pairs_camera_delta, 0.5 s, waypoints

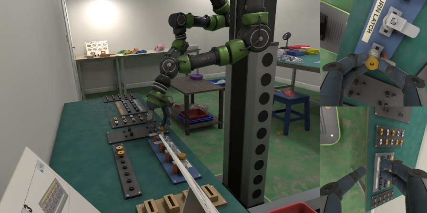R 64 -221 1293, -37 93 8, -81 -28 -52, 26, tips 0 -22 145, 12 21 147, -12 21 147. L -1 82 962, 9 94 33, -79 27 -55, 16, tips 0 16 145, 12 -17 147, -12 -17 146. Base. Camera 450, -6 -95 -31

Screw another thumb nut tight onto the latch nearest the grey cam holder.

R: position x=+0 y=+0 z=+0 grip=-1 index index_x=+0 index_y=+0 index_z=+0 middle middle_x=+0 middle_y=+0 middle_z=+0 | L: position x=-2 y=-1 z=+0 rotation rx=+1.1 ry=+19.4 rz=+7.6 grip=-15 thumb thumb_x=+0 thumb_y=-9 thumb_z=-3 index index_x=+0 index_y=+8 index_z=-2 middle middle_x=+0 middle_y=+6 middle_z=-2
